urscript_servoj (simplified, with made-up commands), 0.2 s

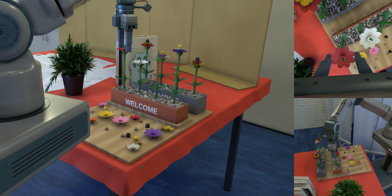R joints -142 -63 -107 88 -61 76 80, 627 27 235, -1 -1 -100, -61 -79 1, 53. Torso joints 563. Base. Camera -351 -485 442, 86 37 -34, 40 -91 4
servoj([-2.4852, -1.0974, -1.8686, 1.5392, -1.0702, 1.3316, 1.4001])
rq_move(132)
set_torso([0.563])
set_base([0.000, 0.000, 0.0000])

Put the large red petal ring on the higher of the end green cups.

servoj([-2.4859, -1.0971, -1.8687, 1.5406, -1.0698, 1.3308, 1.4017])
rq_move(97)
set_base([0.000, 0.000, 0.0003])
